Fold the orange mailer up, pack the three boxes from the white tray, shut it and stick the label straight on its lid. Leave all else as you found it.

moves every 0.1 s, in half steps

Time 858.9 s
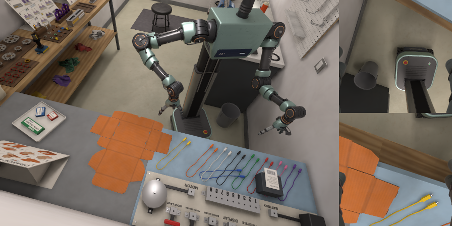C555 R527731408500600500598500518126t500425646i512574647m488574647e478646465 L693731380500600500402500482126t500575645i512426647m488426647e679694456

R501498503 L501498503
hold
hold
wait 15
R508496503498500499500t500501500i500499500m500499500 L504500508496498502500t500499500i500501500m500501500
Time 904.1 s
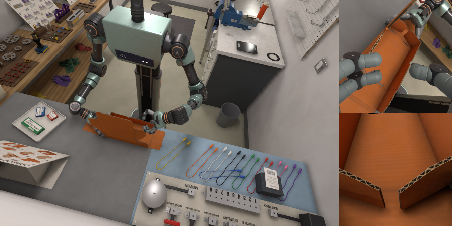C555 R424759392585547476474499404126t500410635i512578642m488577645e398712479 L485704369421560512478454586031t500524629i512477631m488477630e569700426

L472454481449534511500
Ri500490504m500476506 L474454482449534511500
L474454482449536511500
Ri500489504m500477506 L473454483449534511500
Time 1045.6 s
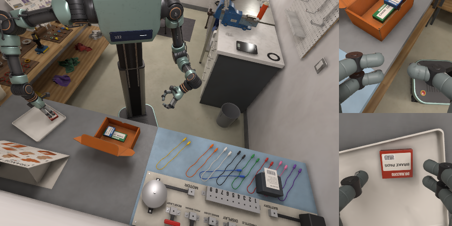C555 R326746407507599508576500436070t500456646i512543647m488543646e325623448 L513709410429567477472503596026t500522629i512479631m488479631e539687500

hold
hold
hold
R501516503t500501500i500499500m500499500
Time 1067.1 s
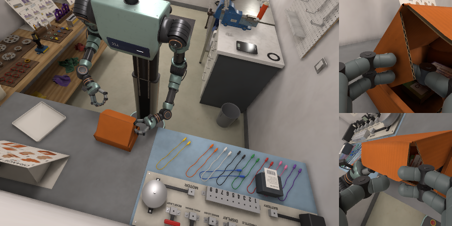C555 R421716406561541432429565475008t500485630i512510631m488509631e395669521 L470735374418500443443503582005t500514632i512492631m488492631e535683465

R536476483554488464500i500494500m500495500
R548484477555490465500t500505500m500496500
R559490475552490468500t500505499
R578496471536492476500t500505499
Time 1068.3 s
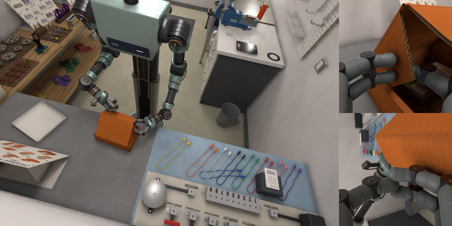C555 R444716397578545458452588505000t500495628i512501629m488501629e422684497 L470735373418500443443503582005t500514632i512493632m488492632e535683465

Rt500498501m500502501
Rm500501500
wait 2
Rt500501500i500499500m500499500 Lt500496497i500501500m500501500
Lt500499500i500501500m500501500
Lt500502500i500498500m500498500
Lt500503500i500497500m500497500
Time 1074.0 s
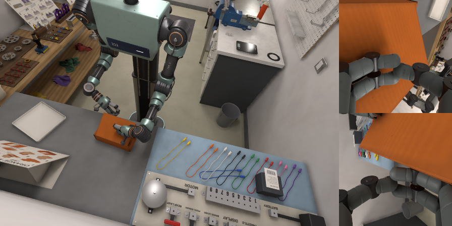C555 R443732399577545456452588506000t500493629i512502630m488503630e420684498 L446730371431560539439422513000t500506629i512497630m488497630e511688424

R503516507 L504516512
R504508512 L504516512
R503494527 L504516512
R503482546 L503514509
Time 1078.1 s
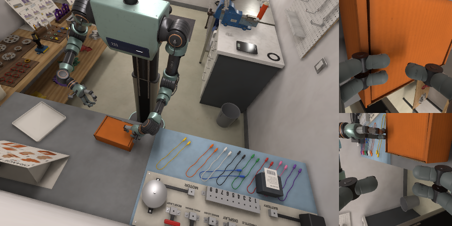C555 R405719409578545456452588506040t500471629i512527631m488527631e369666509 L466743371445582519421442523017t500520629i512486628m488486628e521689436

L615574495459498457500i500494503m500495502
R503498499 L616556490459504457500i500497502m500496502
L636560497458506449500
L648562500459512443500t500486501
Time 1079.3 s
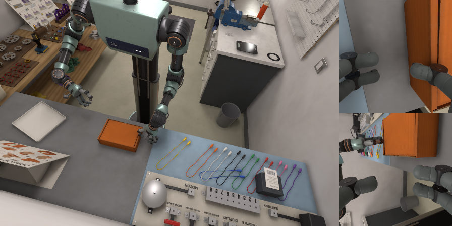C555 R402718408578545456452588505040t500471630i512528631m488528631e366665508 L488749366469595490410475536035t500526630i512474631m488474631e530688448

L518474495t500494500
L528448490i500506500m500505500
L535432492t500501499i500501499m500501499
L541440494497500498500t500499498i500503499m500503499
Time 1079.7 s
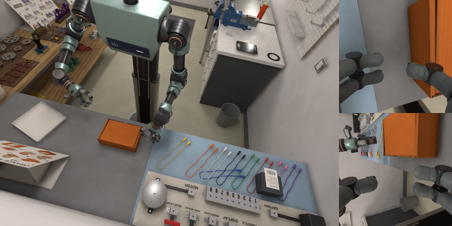C555 R402718408578545456452588506040t500471630i512528631m488528631e366665508 L493741365469595489410475536025t500521630i512479631m488479631e537688446

L563476493483502483500t500500499i500502500m500502500
L583514489468506466500t500499499i500503499m500503499
L593528489459510454500t500493497i500507497m500507497
L589518491457514453500t500499500i500502500m500501500
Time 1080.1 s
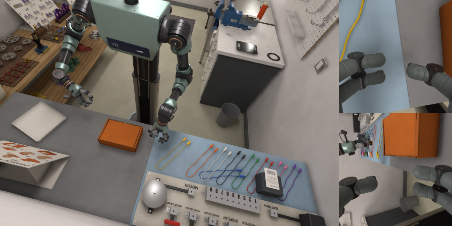C555 R403718408577545456452588506040t500471630i512528631m488528631e366665508 L509740362487595472409500542021t500520628i512482630m488482629e544685452

L585506493460518453500t500495499i500504499m500504499
L578496496462524452500t500503502i500497502m500497502
L572486498464528451500
L562478502465530452500
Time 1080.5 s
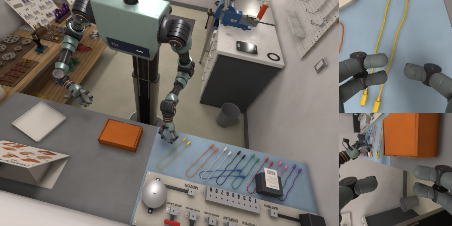C555 R402718408578545456452588505040t500471630i512528631m488528631e366665508 L525739360511585448423541550019t500519629i512483630m488482630e548680464

L550472505469532454500t500501501
L539468507471534454500
L528464509474536453500
L519462511476538454500
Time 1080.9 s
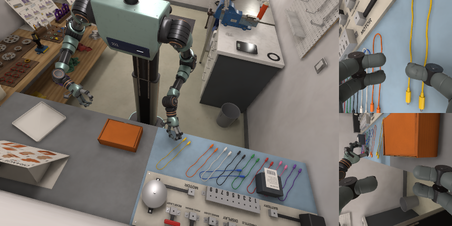C555 R402718408578545456452588505040t500471630i512528631m488528631e366665508 L534732361520566428455572553022t500520630i512481631m488481630e550674475

L510460514479540456500
L504464515482540459500
L500476510489526473500
L499490504495510489500
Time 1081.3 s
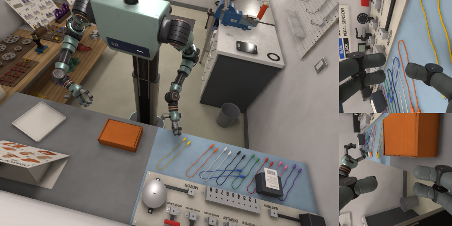C555 R402718408578545456452588505040t500471630i512528631m488528631e366665508 L535726363517552416488585551022t500520630i512481631m488481630e554668481

L500498500
hold
hold
hold
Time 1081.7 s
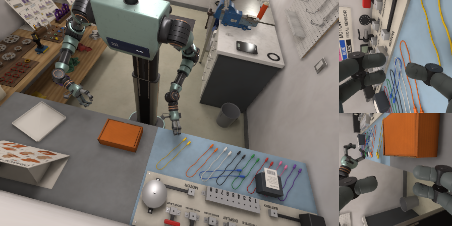C555 R402718408578545456452588505040t500471630i512528631m488528631e366665508 L535725363516551416491586550022t500520630i512481631m488481630e554668482

L504500498
L503500495
L502500497
hold
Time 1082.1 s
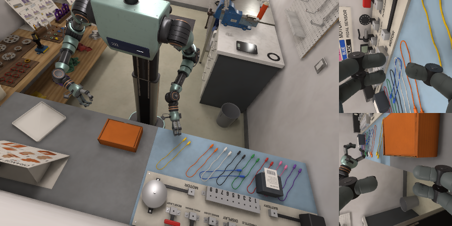C555 R402718408577545456452588505040t500471630i512528631m488528631e366665508 L535725362516551416490586550022t500520630i512481631m488481630e554668481

hold
B500501499
B498504498
B495510497
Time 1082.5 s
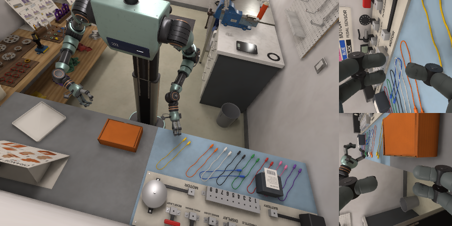C555 R403718408577545455452588506040t500471630i512528631m488528631e367665509 L535725362516551416491586550022t500520630i512481631m488481630e555668481

B492516495
B490523493
B488528491
B485534490
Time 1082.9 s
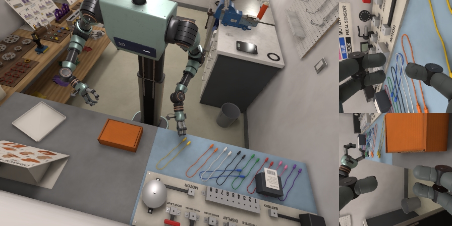C555 R412718411576545454452588507040t500471630i512528631m488528631e377665512 L544725362514551415492586551022t500520630i512481631m488481630e564668480

B483538489
B481543487
B480546485
B477552484
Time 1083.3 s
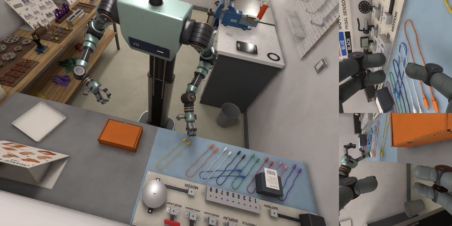C555 R429718416575545451453588508040t500471630i512528631m488528631e397665517 L559725362511551415494586551022t500520630i512481631m488481630e583668479

B476555483
B475559482
B474562481
B471566480
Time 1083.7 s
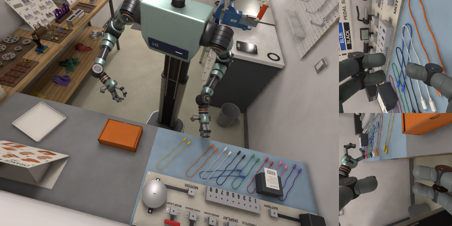C555 R453718421572545447453588511040t500471630i512528631m488528631e425665524 L580725360507551414496586551022t500520630i512481631m488481630e609668476

B471567480
B470570479
B470570479
B470570478
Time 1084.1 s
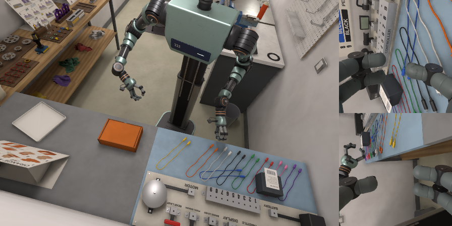C555 R482718425569545443454588514040t500471630i512528631m488528631e459665530 L604725357501551414499586551022t500520630i512481631m488481630e639668471

B469573477
B469571478
B469572478
B470570479
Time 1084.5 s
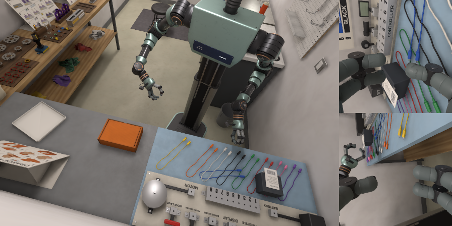C555 R511718428565545438455588517040t500471630i512528631m488528631e495665534 L629725352496551414503586551022t500520630i512481631m488481630e672668464

B471568479
B470568479
B472564480
B473563481
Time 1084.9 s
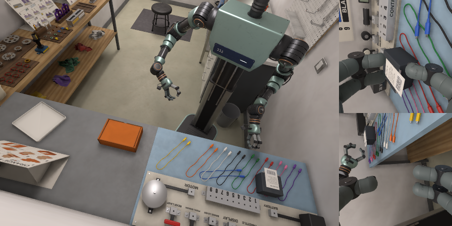C555 R538718429561545435456588519040t500471630i512528631m488528631e529665535 L651725346491551415506586551022t500520630i512481631m488481630e701668455

B475558482
B476555483
B478551485
B480547486
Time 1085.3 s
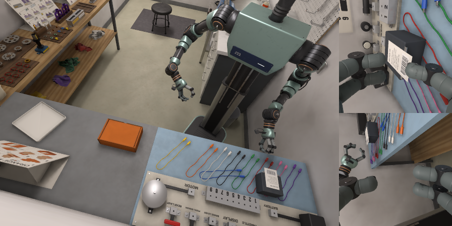C555 R560718428558545432457588521040t500471630i512528631m488528631e557665535 L670725341487551415508586551022t500520630i512481631m488481630e725668447

B481543487
B483537488
B485533490
B488527492
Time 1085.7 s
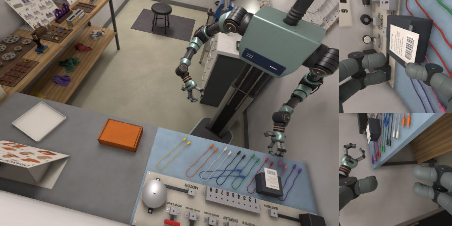C555 R576718428556545430457588523040t500471630i512528631m488528631e577665534 L682725336484551416510586550022t500520630i512481631m488481630e741668440

B491521494
B493515495
B496510496
B498505498
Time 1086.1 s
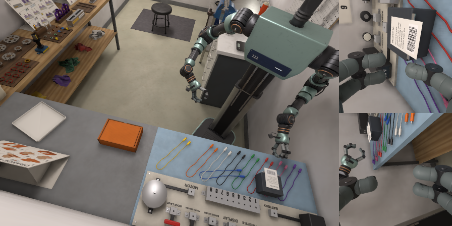C555 R581718427555545429458588523040t500471630i512528631m488528631e585665534 L686725334483551416510586550022t500520630i512481631m488481630e748668437

hold
hold
hold
hold
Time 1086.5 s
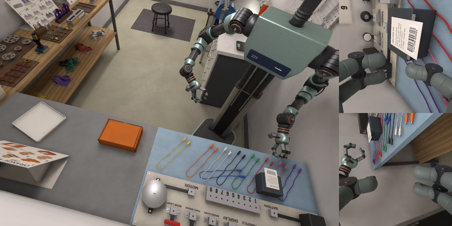C555 R581718427555545429458588523040t500471630i512528631m488528631e586665533 L686725334483551416510586550022t500520630i512481631m488481630e749668437

hold
L500528493492500502500
L496556485482500505500
L492572483478500504500
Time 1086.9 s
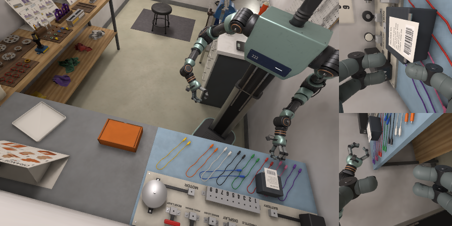C555 R581718427555545429458588523040t500471630i512528631m488528631e586665533 L686730333483546413509589545022t500520630i512481631m488481630e745671437

L491568482479502505500
L490564479481502504500
L490552469485502504500
L490538459491500503500
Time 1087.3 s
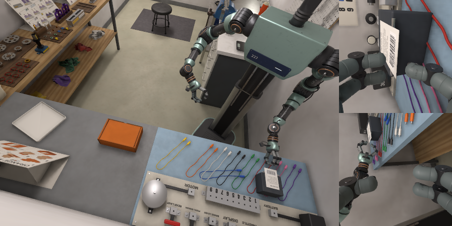C555 R581718427555545429458588523040t500471630i512528631m488528631e586665533 L684743328481533408507594532022t500520630i512481631m488481630e736678432

L491522457494500501500
L493510461
L496502471
L497498476
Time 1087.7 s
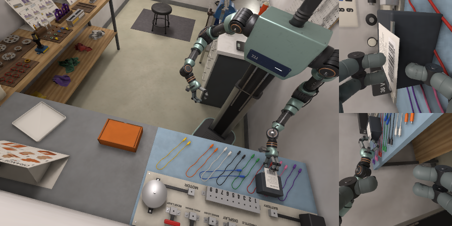C555 R581718427555545429458588523040t500471630i512528631m488528631e586665533 L682746319481531407507595530022t500520630i512481631m488481630e733682425

L499498487
hold
hold
Lt500495500i500504500m500504500
Lt500494500i500505500m500505500
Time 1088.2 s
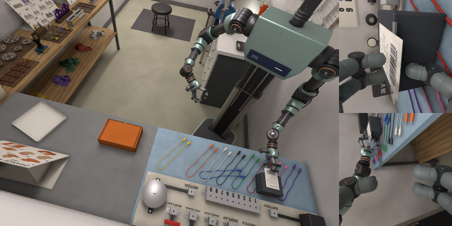C555 R581718427555545429458588523040t500471630i512528631m488528631e586665533 L681746318481531407507595530022t500520630i512481631m488481630e733682424

Li500505500
Lt500496500i500505500m500505500
Li500505500m500505500
Lt500497500i500505500m500505500
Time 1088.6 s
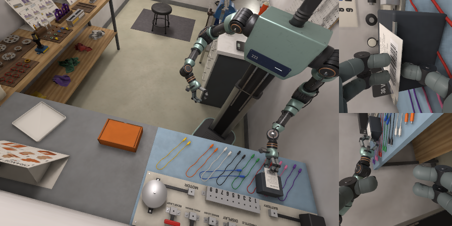C555 R581718427555545429458588523040t500471630i512528631m488528631e586665533 L681746318481531407507595530009t500513630i512488631m488487630e733682424

Lt500497500i500505500m500505500
Lt500496500i500505500m500505500
Lt500496500i500505500m500505500
Lt500496500i500501500m500504500
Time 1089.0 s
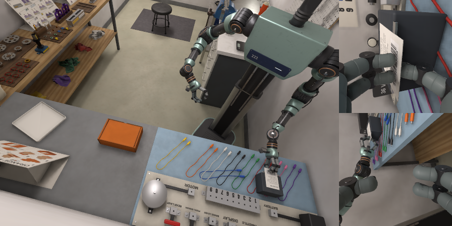C555 R581718427555545429458588523040t500471630i512528631m488528631e586665533 L681746318481531407507595530001t500510630i512492631m488492631e733682424

Lt500500499i500501499m500501499
L501502498t500498498i500503498m500502498
Lt500496496i500505497m500504497
Lt500494496i500506497m500506497
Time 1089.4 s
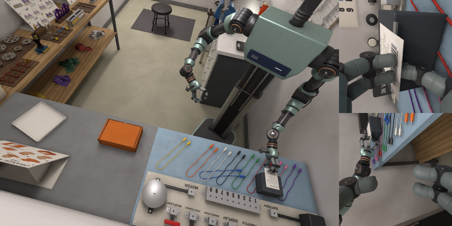C555 R581718427555545429458588523040t500471630i512528631m488528631e586665533 L681746318481531407507595530000t500509630i512492631m488492631e733682424

hold
hold
L503498509503500499500
L506490523506500499500
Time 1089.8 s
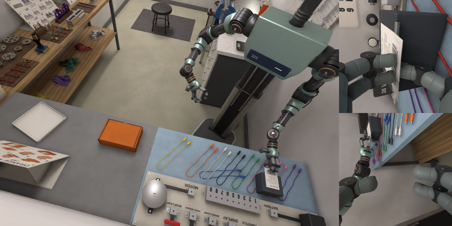C555 R581718427555545429458588523040t500471630i512528631m488528631e586665533 L681745319481531407507595531000t500509630i512493630m488493631e733682424

L509476540510500500500t500494496i500506497m500506497
L513460555513500499500t500493494i500506498m500506497
L514432551514500497500t500493495m500505498
L512412540514500497500
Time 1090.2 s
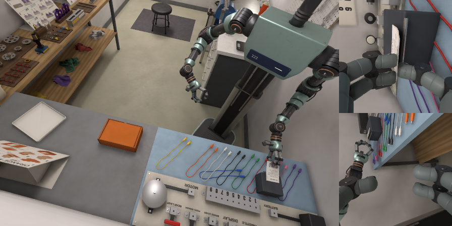C555 R581718427555545429458588523040t500471630i512528631m488528631e586665533 L684735328481540410508592539000t500508630i512495630m488495630e740676432

L506404531514500497500
L506412526512500496500
L503444517508502498500
hold
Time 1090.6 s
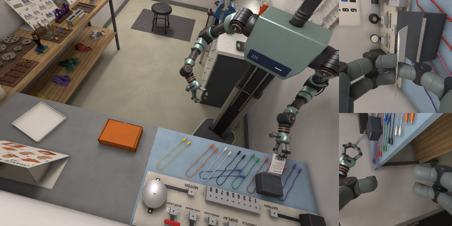C555 R581718427555545429458588523040t500471630i512528631m488528631e586665533 L685721333481547414509588546000t500508630i512495630m488495630e749668437

L500498500500500500500
hold
hold
hold
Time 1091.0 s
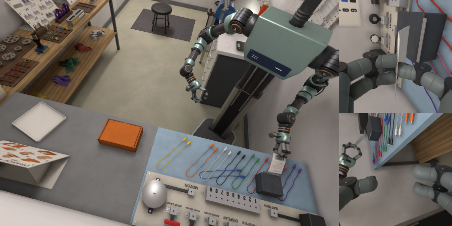C555 R581718427555545429458588523040t500471630i512528631m488528631e586665533 L684721333481547414509588546000t500508630i512495630m488495630e749668437

B501498500
B503493500
B505487500
B507482500
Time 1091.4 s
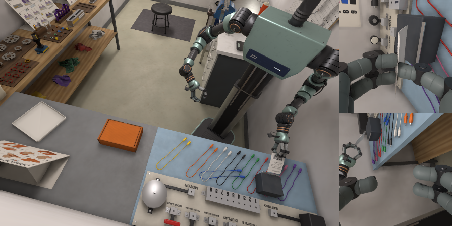C555 R578717428555545430458588523040t500471630i512528631m488528631e583665534 L682721334481547414509588546000t500508630i512495630m488495630e746668437

B509477500
B512472500
B514467499
B515463499
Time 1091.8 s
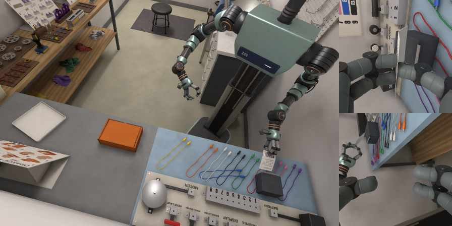C555 R565718432555545429458588523040t500471630i512528631m488528631e572665538 L669721338481547414509588546000t500508630i512495630m488495630e735668441

B517459500
B519454500
B520451500
B522446499
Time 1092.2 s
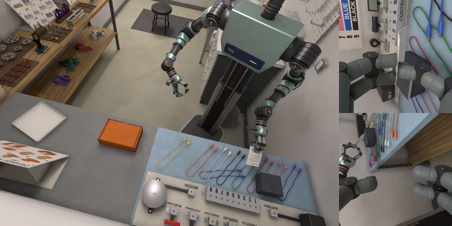C555 R546718438555545429458588523040t500471630i512528631m488528631e553665543 L649721343481547414509588546000t500508630i512495630m488495630e716668446

B524442499
B525440499
B526437500
B527434500
